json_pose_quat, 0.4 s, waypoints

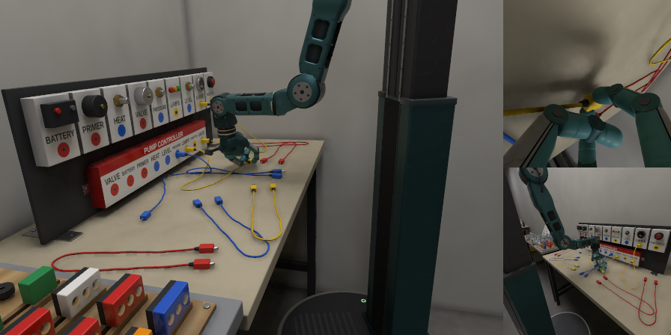R 332 -224 20, -42 -57 -71, -42 -57 71, 23, tips 0 27 114, 14 8 150, -14 8 150. Base. Camera 292 963 372, 3 -95 -30, -100 -1 -5
{"arm": {"position": [0.332, -0.224, 0.020], "rotation": [0.364, 0.878, -0.287, -0.119], "gripper": 0.023, "thumb": [0.000, 0.027, 0.114], "index": [0.014, 0.008, 0.150], "middle": [-0.014, 0.008, 0.150]}, "base": [0.000, 0.000, 0.000]}

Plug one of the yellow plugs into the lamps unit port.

{"arm": {"position": [0.334, -0.224, 0.065], "rotation": [0.365, 0.881, -0.280, -0.116], "gripper": 0.008, "thumb": [0.000, 0.027, 0.113], "index": [-0.005, -0.003, 0.138], "middle": [0.005, -0.003, 0.138]}}
